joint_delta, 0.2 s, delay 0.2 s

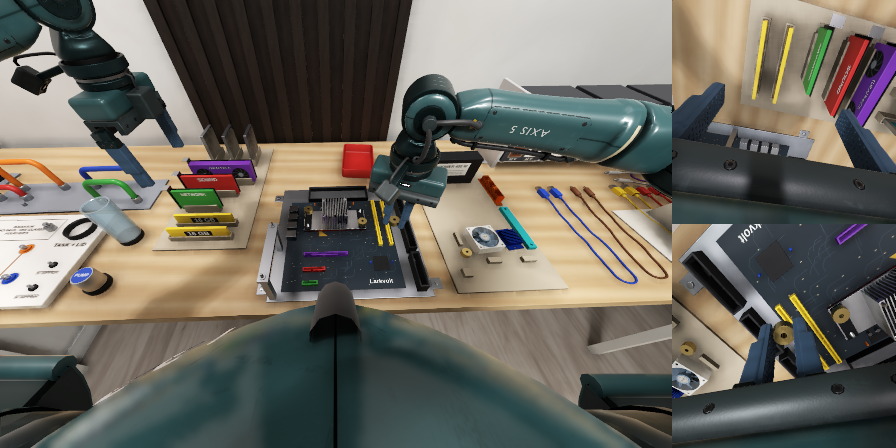R joints 93 38 -89 115 -87 92 -81, 394 -115 99, 1 0 -100, 36 93 0, 18. L joints 108 59 -92 96 101 -102 -50, 460 317 192, 0 0 -100, 100 3 0, 110. Torso joints 284. Base. Head 0 50. Camera 106 0 427, 64 0 -77, 0 -100 0

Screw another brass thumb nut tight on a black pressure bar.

R501400509428503508354494 B500500500
